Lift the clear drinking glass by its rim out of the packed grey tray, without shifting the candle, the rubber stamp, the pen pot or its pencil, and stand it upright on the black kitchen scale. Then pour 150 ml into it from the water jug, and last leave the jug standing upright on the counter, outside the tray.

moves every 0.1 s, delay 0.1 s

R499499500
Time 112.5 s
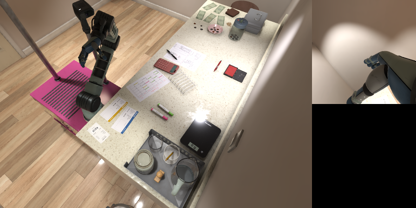C558 R433644394536536414408497460080t513490603i518589604m503590605r489590602l476588586e422710511

hold
Ri501500500r500491501l500498501
Rm501500500r500464495l502480506
Ri502500500m502500500r502446473l505455497
Rr502457456l506449473
Rr502480463l503468461
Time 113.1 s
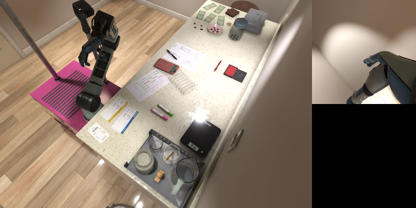C558 R434644394536536414408497460080t513490603i519589604m505590605r490543587l479554589e422710511

Rl502489471
Rl501499488
Rt500501500i500499500m500499500r500500496l501500495
R503501494501499501500t500509501i500488501m500491500l500501496
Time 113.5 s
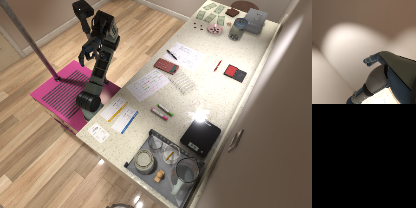C558 R434644395536536414408497460080t513489603i520589604m505590605r491533559l482532553e422710511

R509502486502499504500t500511501i500485501m500488500
R517504476504498507500t500515501i500487500m500488500
R525506467506497509500t500513500i500489500m500488500
R529508461507496511500t500513500i500488500m500488500
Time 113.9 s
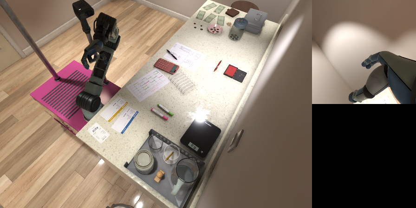C558 R440645387535543417410492458059t513503605i520573605m505577605r491533556l482533550e425704505

R531508459507496512500t500512500i500489500m500488500
R532508458507496512500t500505500i500495500m500493500
R533508457507495512500t500503500i500497500m500495500
R532508458507495512500t500503500m500496500
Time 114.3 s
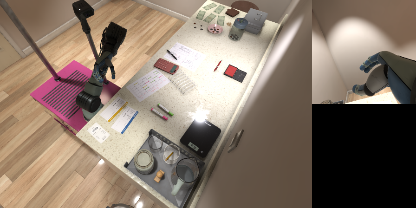C558 R454650369531558424415481451036t513515605i520562605m505564605r491533556l482533550e430694492

R533508457507496512500t500509499i500495499m500495499r500501499l500500499
R532508458507496511500t500502500i500499500m500499500l501500500
R532509457507496511500i500501500
R533511458507496511500
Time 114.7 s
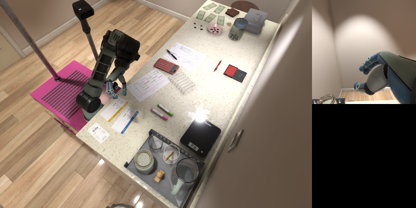C558 R467654353524569432421473444027t513520604i520559605m505560605r492534555l482533550e435687479

R533512459506495511500i500501500
R532515462507495512500
R532519464508495514500
R529522470508494514500
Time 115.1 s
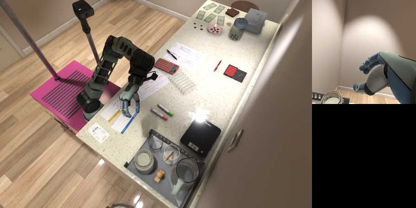C558 R481660335515580441431466436031t513518605i520561605m505561605r492534555l483533550e442682460

R523524479508493514500
R516523488505490512500
R509518495502486508500
R504514500500483505500
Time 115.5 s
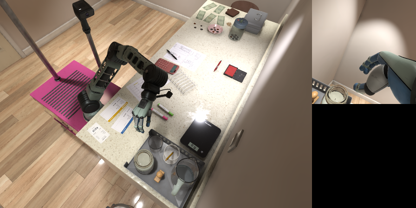C558 R492671326503587451446460426031t513518605i520561605m505561605r492534555l483533550e448683449

R501513502499481504500
R501513504498481504500
R499513505498482504500
R498513506498482504500
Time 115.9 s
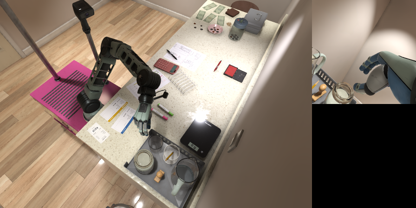C558 R494677326510587452472456415031t513518605i520561605m505561605r492534555l483533550e437677455

R497513507499482504500
R496517511499482504500
R495521515499482504500
R495525518499482504500
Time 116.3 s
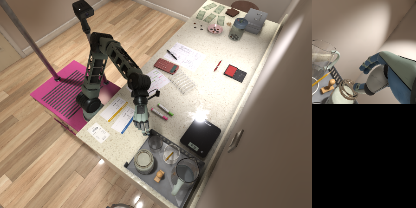C558 R493686330518587454502453412031t513518605i520561605m505561605r492534555l483533550e418670459

R494528518498482504500
R495527517498482503500
R495525515499482504500
R496522512499482504500
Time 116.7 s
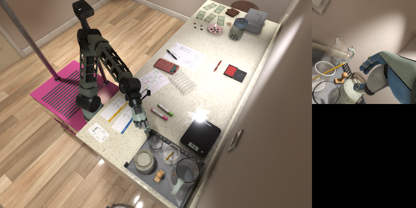C558 R492698338525587457529451418031t513518605i520561605m505561605r492534555l483533550e402665459

R498520509499482504500
R499518507499482504500
R500516504499483504500
R504517498500488503500
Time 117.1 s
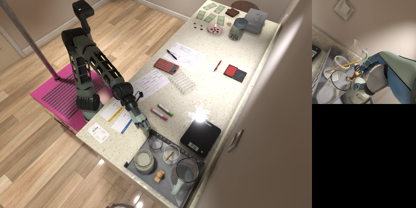C558 R491707342530588463553452430031t513518605i520561605m505561605r492534555l483533550e386660447

R510521492500495501500
R511519490
R508513491500500500500
R505507494
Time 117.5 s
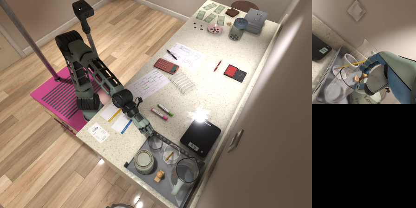C558 R495715339531588465559453434031t513518605i520561605m505561605r492534555l483533550e391659440

hold
hold
hold
R499499501
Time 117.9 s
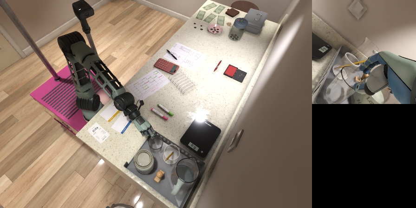C558 R496717337531588465559453434031t513518605i520561605m505561605r492534555l483533550e392659440

hold
R499498502
hold
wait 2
R499507501t500502500m500499500
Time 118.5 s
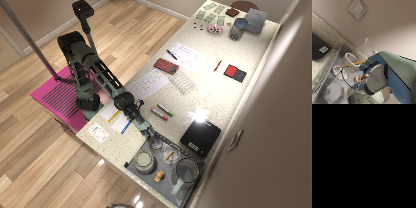C558 R496716338531588465559453434031t513518605i520561605m505561605r492534555l483533550e392659440

R500515501t500507499i500498500m500497499l500500499
R500520501t500501500i500501500m500499500l499500500
R500521501i500499500l500500501
R500518501l500500501
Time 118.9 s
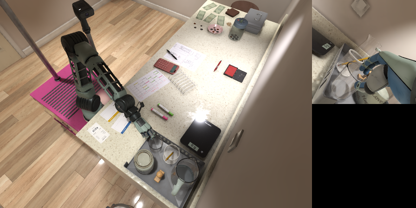C558 R496723338531588465559453434026t513521604i520561605m505560605r492534555l482533550e395660441

R500514500
R500509501
R500505501
hold
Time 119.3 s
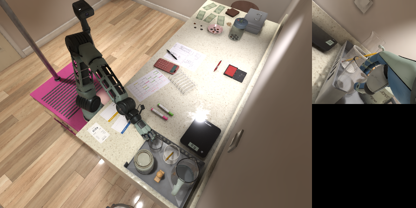C558 R497729338531588465559453434028t513519605i520560605m505560605r492534555l482533550e400661442

hold
R499499501
hold
Rt500505500i500496500m500496500
Rm500495500
Rt500505500i500495500m500495500
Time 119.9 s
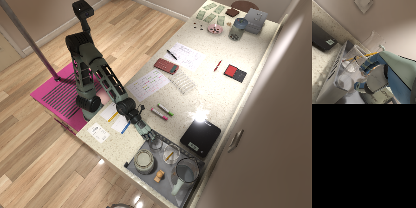C558 R497730338531588465559453434022t513522605i520557605m505557605r492534555l482533550e401661442

Rt500504500i500495500m500495500
Rt500504500i500495500m500495500
Rt500504500i500495500m500495500
Rt500505500i500495500m500495500
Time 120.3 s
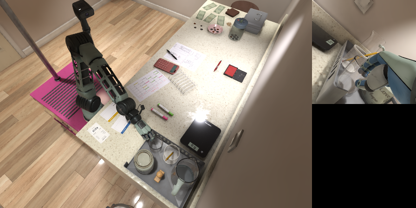C558 R497730338531588465559453434013t513526605i520552605m505552605r492534555l482533550e401661442

Rt500505500i500495500m500495500
Rt500505500i500495500m500499500
Rt500505500i500499500
Rt500503500i500499500m500499500
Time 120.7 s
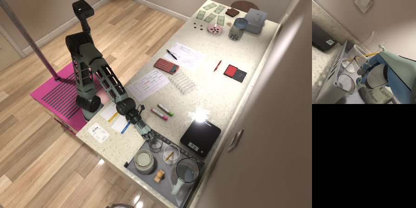C558 R497730338531588465559453434004t513532605i520548606m505549606r492534555l482533550e401661442

R500497501t501513494i498491496m500492496r500500499l500500499
R500493501t503526486i497484493m499485492r500500497l500500498
R499486500t505534478i496480490m498482489l501500498
R499478500i495483491l501500498
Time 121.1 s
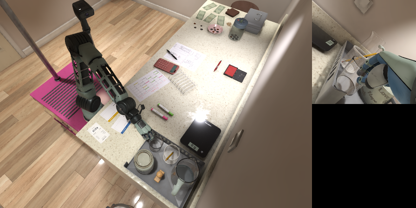C558 R497727338531588465559453434000t512534604i521545605m506547605r492534553l482533549e399660442

R499469501t506533480i495484492m498481489r500500498l501500498
R499462501t506531481r500500498
R499461501m497481488r500500498l500500498
R499465501
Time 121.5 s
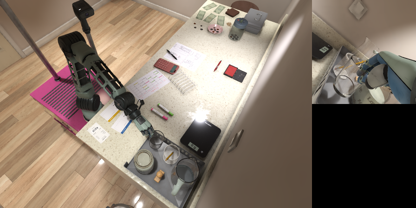C558 R497715338531588465559453434000t512535603i521545605m506548606r492534551l483533547e392659440

R499471500t507532480r500500498l500500498
R499477500
R499486501
Rr500501498l500501498
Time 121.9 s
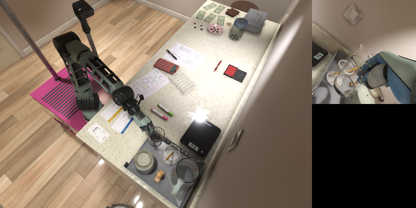C558 R497704338531589465559453434000t512535603i520545605m506548606r492534549l482533545e387658438

hold
hold
R501491501499496499500
R505485502499492499500
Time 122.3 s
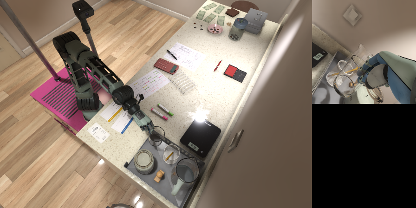C558 R497703338531588465560453435000t512535603i520545605m506548606r492535547l482534543e387658438

R514487503500489499500m498480488r500501499l500501500
R524491504501486499500
R536495506500486499500
R547497508500486499500
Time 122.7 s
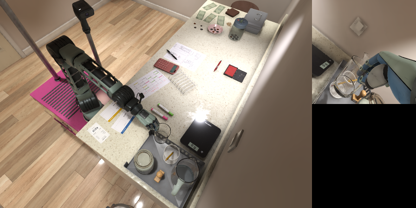C558 R505699339538588472570453446000t512535603i520545605m505547606r492536547l482535543e383657428

R550498508500485499500
R550501509500483499500e525505461
R549503509500482499500
R548506507500481499500t508532480
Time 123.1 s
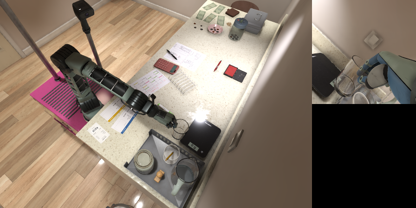C558 R527700343544588482580453464000t512535603i520545605m505547606r492536547l482535543e392658412

R548510510500481499500
R547513508501482498500
R546517508501483498500
R543521507500484499500
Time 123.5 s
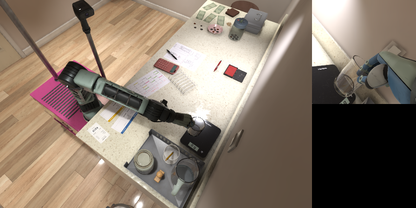C558 R548705347548588496587452487000t513534604i520545605m505547606r492536547l482535543e404665390

R537524507500485499500
R528526505500487499500
R516526503500492499500
R506524502
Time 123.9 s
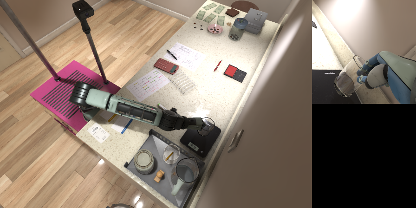C558 R564719349548588506587452506000t513534604i521545605m505546605r492536547l482535543e418678368

R500519502
R499513501
R499507501
R499504501
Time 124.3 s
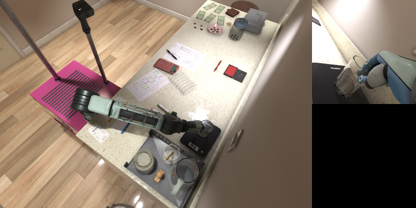C558 R564725350548587506587452506000t513534604i521545605m505546605r492536547l482535543e418680364

R499502501
hold
R500500501501499500500
hold
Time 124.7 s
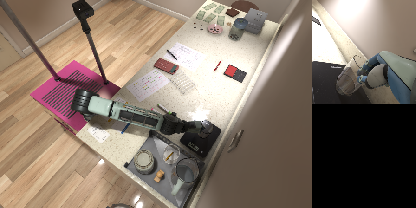C558 R564726350548587506587452506000t513534604i521545605m505546605r492536547l482535543e418680364

R500499501500500499500
Rt506531481i495482491m499481487
hold
R500500501500500500500t505526486i496486493m499484490
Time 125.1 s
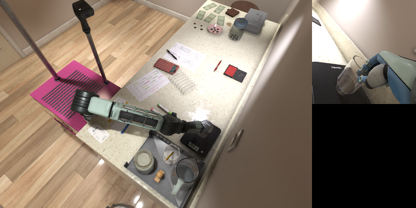C558 R564726349549587507587451506000t513534604i520545605m505546605r492536547l482535543e418681363

Rt502511496i499494498m500494497
Rt500499500i501500500m500501500
Rt500498500i501502500m500502500
Rt500497500i500503500m500503500
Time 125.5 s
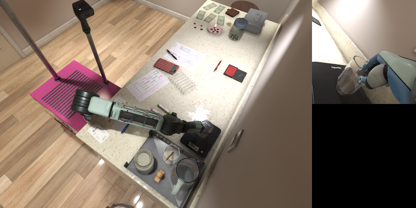C558 R564726350548587507587451506003t513532604i521547606m505548606r492536547l482535543e418681363

Rt500496500i500504500m500503500
Rt500490500i500509500m500509500r500498502l500500502
Ri500507500m500507500r500499505l500500503
R499498501r500499504l500499503
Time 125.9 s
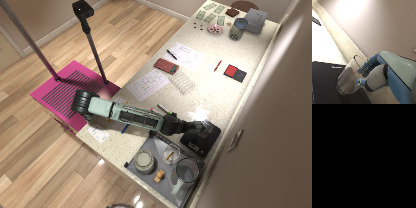C558 R564726349548587507587451506018t513524604i521555605m505556606r492534549l481535545e418681363

Rl501498504
Rt500499501i499501500r500501503
Rr500500503
Rl500500501
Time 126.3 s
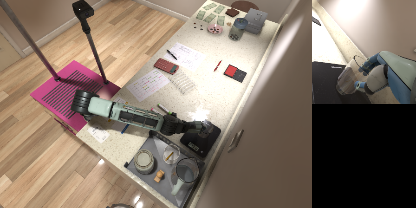C558 R564726349549587507587451506023t513521605i520557605m505557606r492535553l482533548e418681363

Rr500500502l500500502
hold
Rr500500501
R499498501
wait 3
R500489501
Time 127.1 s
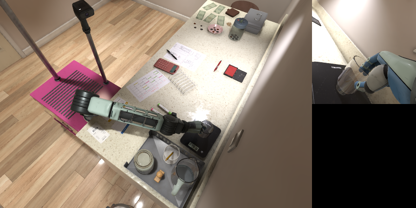C558 R564726349549587507587451506023t513522605i520557605m505557606r492534555l482533550e418681363

R499478500501500500500
R492471498504502500500
R483471494509504501500
R473470490512505500500
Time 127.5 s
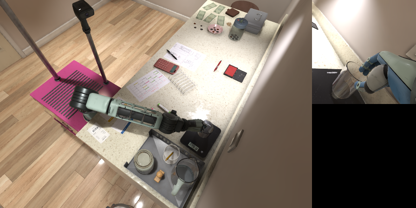C558 R562717349548587510587451502023t513522605i520557605m505557606r492534555l482533550e417678366

R464471486514506500500
R459473484515506501500
R457474484515506500500
R458477483515506500500
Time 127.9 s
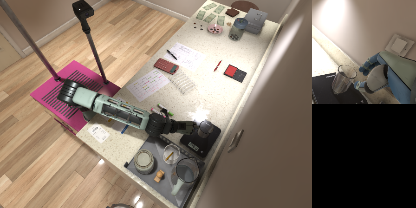C558 R544704342550583526587454481023t513522605i520557605m505557606r492534555l482533550e401671372

R458480481516506501500
R460483479517506501500
R461485476517506500500
R464490474516507500500
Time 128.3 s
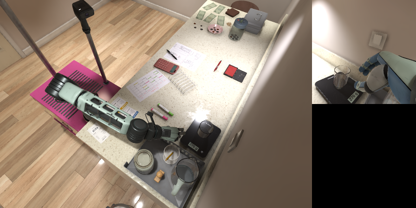C558 R528697334552576539585460465023t513522605i520557605m505557606r492534555l482533550e393668375

R466494472516507501500
R467497469517506501500
R467499466517506500500
R466500465516507499500
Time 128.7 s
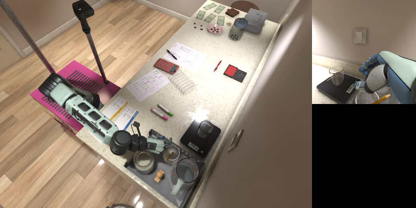C558 R512695318557563553580474446023t513522605i520557605m505557606r492534555l482533550e385668374

R466500465515507497500
R465500464515507494500
R465501464514508492500
R469503464513508492500
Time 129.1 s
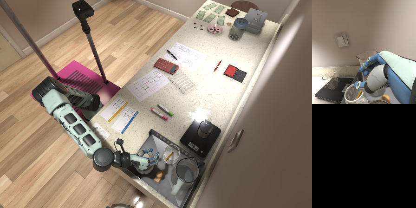C558 R497695302567545559571482432023t513522605i520557605m505557606r492534555l482533550e377670369

R475503465513508492500
R484506463514508491500
R493508463513508491500
R503511461513508491500
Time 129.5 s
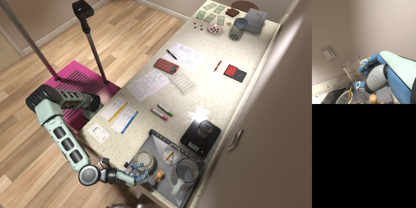C558 R490697287577527558562488422023t513522605i520557605m505557606r492534555l482533550e373674363

R512513460513508492500
R520516460513507492500
R525516464512507492500
R530516472510507493500
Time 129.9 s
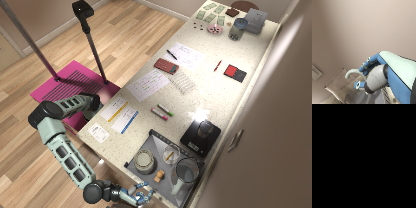C558 R497703269585505552552497415023t513522605i520557605m505557606r492534555l482533550e374685347

R532514483507505495500
R530512494504503497500
R527510502
R521506504
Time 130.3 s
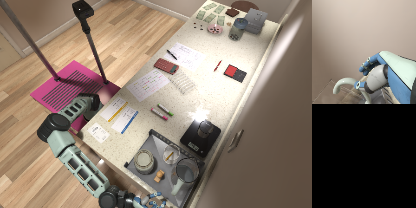C558 R510709262588495547547502412023t513522605i520557605m505557606r492534555l482533550e382695336

R515503504
R507501503
hold
hold
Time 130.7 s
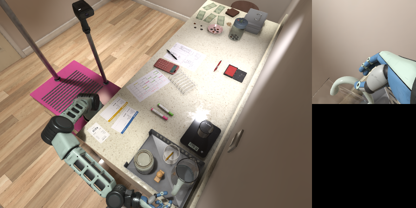C558 R515711263588495546547502412023t513522605i520557605m505557606r492534555l482533550e386698334

hold
hold
hold
R500498501
hold
R500498502
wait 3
Rt513506500i501509501m500504501r500500501
Rt533521493i502529498m500521503r500498513l500499505
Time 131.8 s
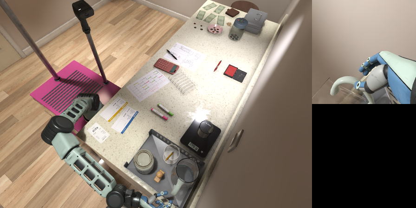C558 R516711263588495546546502411023t513522605i520557605m505557606r492534555l482533550e386698334

Rt542537480i503550487m500548497r496519540l497506525
Rt530548467i502549479m499559485r494562541l488536536
Rt502549463i500531482m498549477r492587511l482564519
Rt492531474i500513489r497569487l487562497
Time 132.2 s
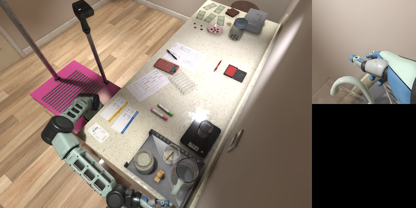C558 R516711263588495546546502411035t560563581i523610592m505612600r487570602l474550584e386698334

Rt494512490i500506494m499507494r500525488l495533489
Rt499502499i500496502m500497503r501504497l500511492
Rt501499501i498477510m500481512r501491506l500501499
Rt501497503i497459508m500461511r502474509l503488506
